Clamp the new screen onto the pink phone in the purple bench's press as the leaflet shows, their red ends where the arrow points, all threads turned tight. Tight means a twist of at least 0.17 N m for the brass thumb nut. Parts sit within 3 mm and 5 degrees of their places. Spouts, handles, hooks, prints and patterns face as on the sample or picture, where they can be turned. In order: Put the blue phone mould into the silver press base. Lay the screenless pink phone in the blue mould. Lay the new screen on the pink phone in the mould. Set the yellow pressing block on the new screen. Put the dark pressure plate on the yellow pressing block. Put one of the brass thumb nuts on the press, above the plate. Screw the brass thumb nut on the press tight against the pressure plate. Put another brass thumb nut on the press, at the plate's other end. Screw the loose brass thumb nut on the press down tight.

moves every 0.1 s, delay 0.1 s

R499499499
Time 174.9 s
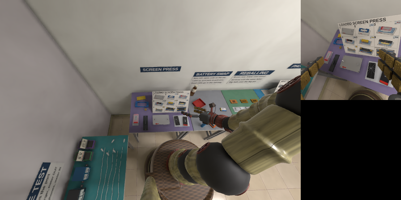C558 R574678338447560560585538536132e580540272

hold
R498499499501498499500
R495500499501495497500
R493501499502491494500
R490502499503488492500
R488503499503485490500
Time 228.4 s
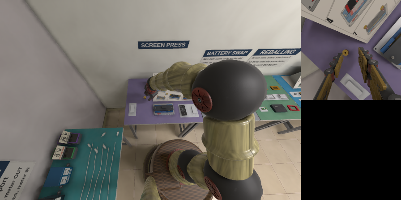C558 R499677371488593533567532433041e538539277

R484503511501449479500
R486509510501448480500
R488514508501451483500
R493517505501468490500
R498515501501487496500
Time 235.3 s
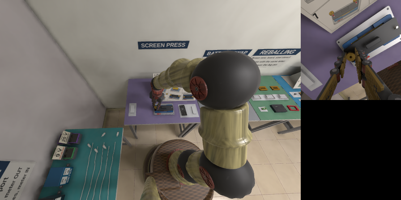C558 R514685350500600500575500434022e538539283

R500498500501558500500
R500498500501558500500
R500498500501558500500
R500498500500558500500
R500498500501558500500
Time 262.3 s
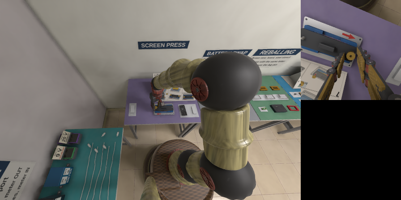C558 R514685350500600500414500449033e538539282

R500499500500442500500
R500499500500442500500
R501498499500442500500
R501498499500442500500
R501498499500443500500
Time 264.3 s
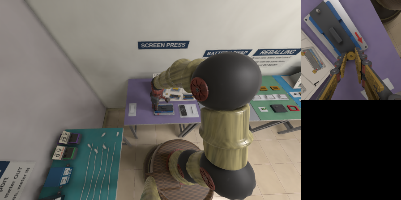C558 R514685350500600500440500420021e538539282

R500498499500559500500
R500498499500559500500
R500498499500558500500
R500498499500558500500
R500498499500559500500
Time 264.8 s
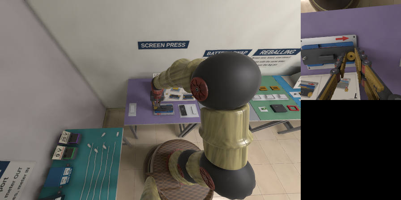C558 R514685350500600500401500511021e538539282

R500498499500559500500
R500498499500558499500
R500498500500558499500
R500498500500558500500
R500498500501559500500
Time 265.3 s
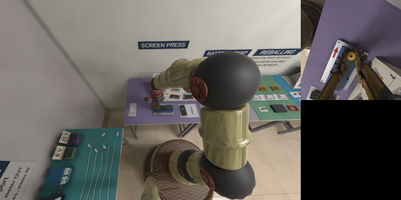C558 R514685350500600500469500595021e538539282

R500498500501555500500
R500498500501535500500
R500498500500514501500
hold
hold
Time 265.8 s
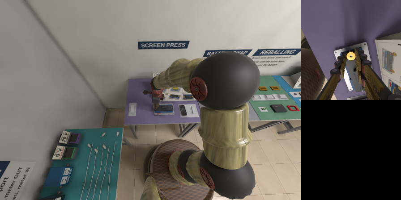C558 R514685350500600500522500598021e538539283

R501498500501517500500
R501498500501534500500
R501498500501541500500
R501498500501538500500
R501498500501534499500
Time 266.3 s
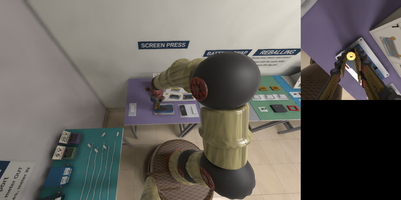C558 R514685350500600500562501579021e538539283

R501498500501528499500
R501498500500517500500
hold
hold
R501498500501499500511
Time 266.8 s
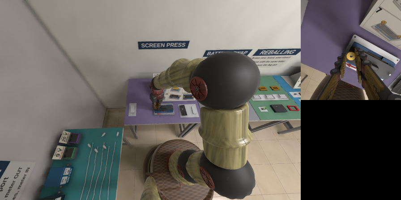C558 R514685350500600500584500554021e538539283

hold
hold
hold
hold
R501498499
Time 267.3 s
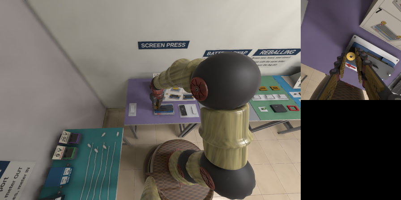C558 R514685350500600500584500554030e538539282

R501498498500500500500
hold
hold
hold
R501499499500479500500
R501499499500458500500
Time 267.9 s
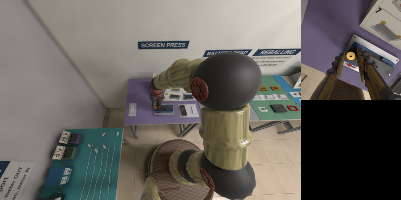C558 R514685350500600500584500554033e538539282

R501499499500448500500
R500498500500448500500
R501498500500448500500
R501498499500448500500
R501499499500447501500
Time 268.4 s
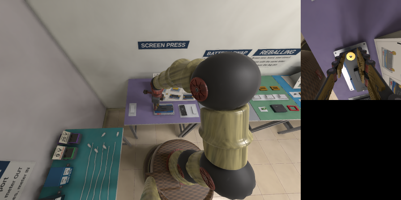C558 R514685350500600500506500600033e538539282

R501499499500447501500
R501499499500448500500
R501498499500448500500
R500498500500448500500
R501498500500448500500
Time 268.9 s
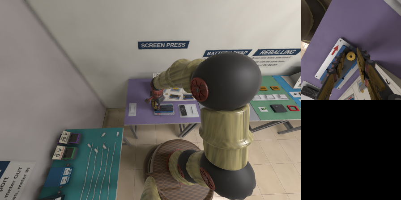C558 R514685350500600500430500571033e538539282

R501499499500447500500
R501498499500447500480
R501498499500448500500
R501498500500455500500
R501499499500489500500
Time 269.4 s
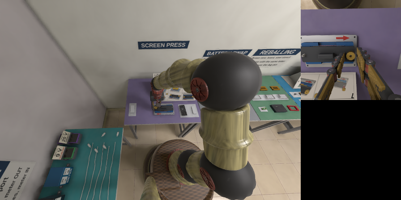C558 R514685350500600501403500477033e538539282

R501499499500526500500
R501499499500547500500
R501498500500552500500
R500498499500552500500
R501498499500552500500
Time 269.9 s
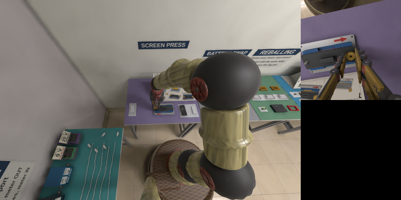C558 R514685350500600500402500521022e538539282

R501498499500552500500
R501498499500551500500
R501498499500551500500
R501498499501552500500
R501498499501553500500
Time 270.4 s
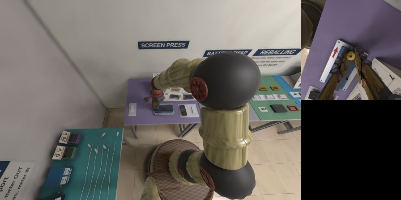C558 R514685350500600500457500590022e538539282

R500498500500549500500
R500498500500532500500
R501498500500514500500
hold
hold
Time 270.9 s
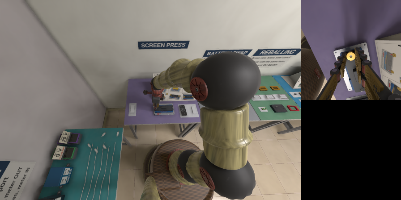C558 R514685350500600500521500598021e538539282

R501498499500517500500
R501498499500534500500
R501498499500542499500
R501499499500540499500
R501499500501535500500
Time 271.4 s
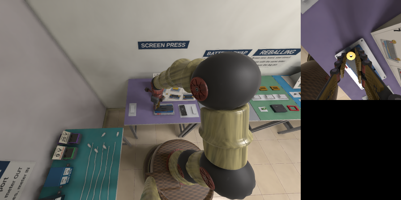C558 R514685350500600500561500579022e538539283

R501499500501529500500
R501498499501518500500
R501498499500507500500
hold
hold
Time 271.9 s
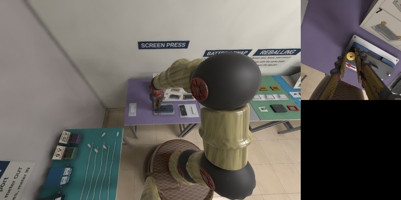C558 R514685350500600500584500554021e538539282

R501498499500500500511
hold
hold
hold
hold
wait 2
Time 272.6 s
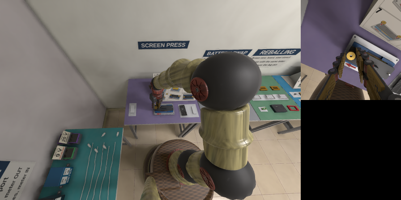C558 R514685350500600500584500554033e538539282

hold
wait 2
R501499499500478500500
R501499499500456500500
R501499499500445500500
R501498499500444501500
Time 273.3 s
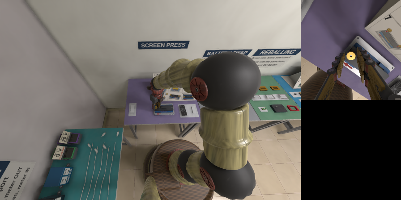C558 R514685350500600500564500576032e538539282

R501498500500444501500
R501498500500444500500
R501499499500444500500
R501499499500444500480
R501498499500444500500
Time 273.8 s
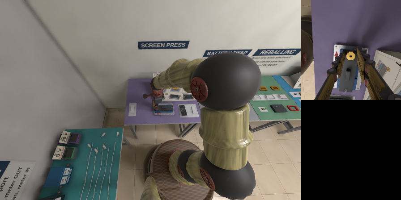C558 R514685350500600500470500596032e538539282

R501498500500451500500
R501498499500489500500
R501499499500530500500
R500498499500552500500
R500498500500557500500
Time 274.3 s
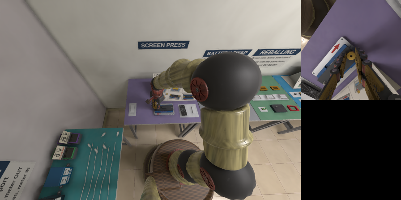C558 R514685350500600500443500582023e538539282

R501498500500557500500
R501499499501553500500
R501499499501535500500
R501499499500515500500
hold
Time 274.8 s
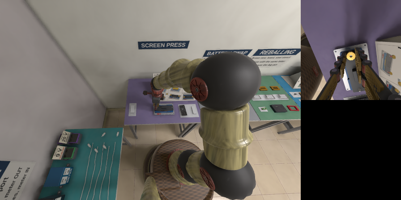C558 R514685350500600500520500598022e538539282

hold
R500498500500518500500
R500498500501535500500
R501498500501542500500
R501498500501539500500
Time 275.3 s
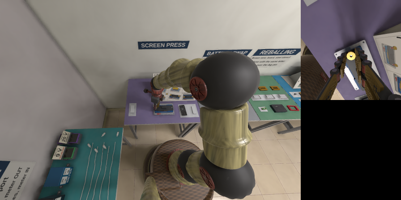C558 R514685350500600500550500587022e538539282

R501498499500535500500
R501499499500529500500
R501499498500518500500
hold
hold
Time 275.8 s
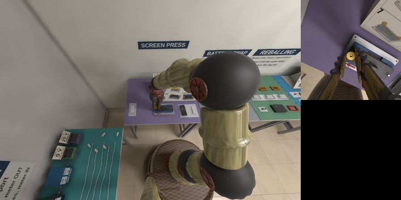C558 R514685350500600500584500555021e538539283

hold
R501498500500501500511
hold
hold
hold
R501499499
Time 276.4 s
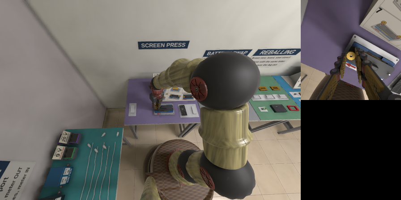C558 R514684350500600500584500554027e538539283

hold
hold
hold
R501487500501497500500
R501475503502491501500
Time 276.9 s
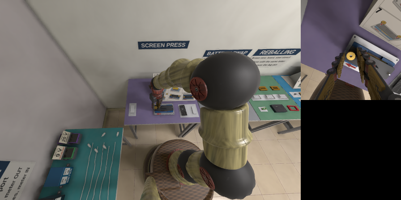C558 R514685350500600500584500554033e538539283

R501463513505477501500
R501458524509464501508
R501456533515454499500
R501459536520450497500
R502461536522450494500
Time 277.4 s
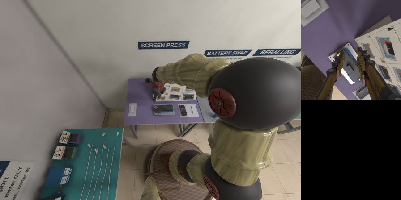C558 R514665361496599516542487590035e542534272

R502463535521451492500
R501464536517450488500
R501464537514450484500
R501465538511450481500
R501468539508451479500
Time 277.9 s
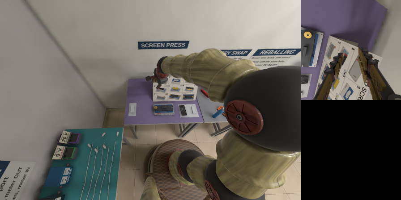C558 R515645382489591540446461575040e545532266

R501471541507451478500
R501475542507451477500
R501480544508451477500
R501485545508452477500
R501493547507452478500
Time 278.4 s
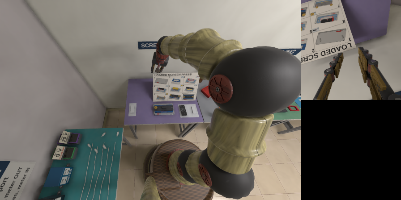C558 R515635402491590542401487507040e543533276

R501501547506452477500
R501516542505452476500
R501529534502452475500
R500540523497452473500
R499546514493453471500
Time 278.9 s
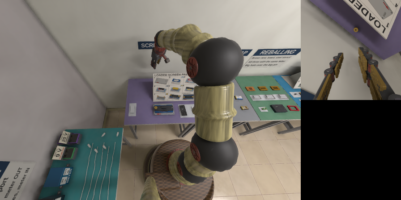C558 R515642423494592539433526430040e540541297

R499550506489454471500
R499551502485454472500
R500552501483455474500
R500552501484458477500
R500546500487465484500
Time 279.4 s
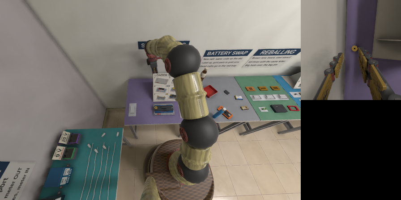C558 R514669426517597519520515403040e530557319

R500537499491473490500
R501526499495484496500
R501518498
R501508499
R501502499501500500500
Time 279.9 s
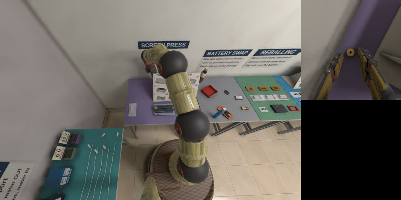C558 R514686426524596514552500415041e525568328

hold
hold
R504505502
R507513504500500501477
R506515503
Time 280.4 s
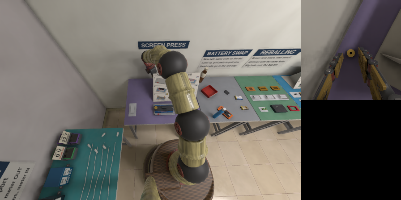C558 R515689428524596515552500415041e525570330

R503509500
R500503499
hold
hold
R501498499
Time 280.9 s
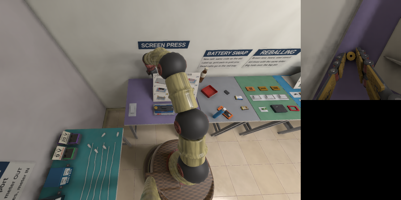C558 R516692428524596515552500415023e525571331

hold
hold
R501487499
R501474499
R502456499500498500500
R504446499499495499500
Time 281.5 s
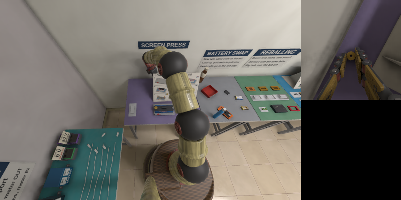C558 R516688427524596515552501415022e526569329

R507437500498493499500
R509433499498491500500
R511430499499490501500
R514431495499489501500
R517436484499489500500
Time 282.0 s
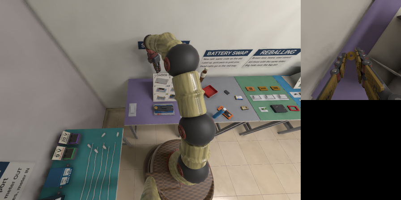C558 R519657427522596517563499422022e530556319

R519444471500489501500
R521461454500488501500
R523480442500488501500
R522501436500488501500
R520514437500488501500
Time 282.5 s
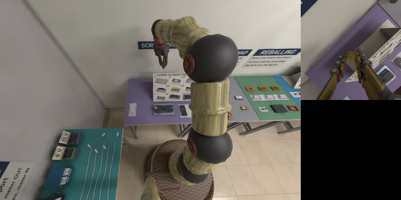C558 R528633410516596521578501437022e539539296

R519526439499488500500
R518532442499488500500
R517538446500488501500
R517541448500489501500
R517544449500489500500
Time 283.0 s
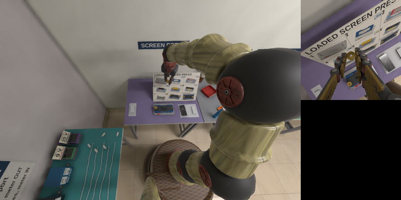C558 R538650378509596526591502458022e547531269

R516544451500489499500
R514541454500491499500
R513537458500492499500
R511532466500494499500
R508528474499495499500
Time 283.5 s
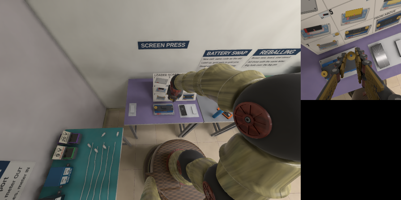C558 R545672355506596528597501474022e548533261

R504521486499497499500
R502515494
R501507498
R501501499
hold
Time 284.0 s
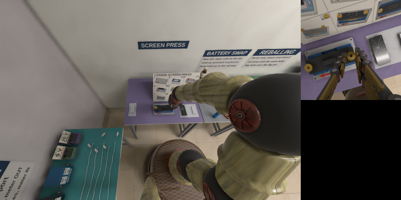C558 R547681350506596527597500478022e548534264

hold
hold
hold
R501499500
hold
hold
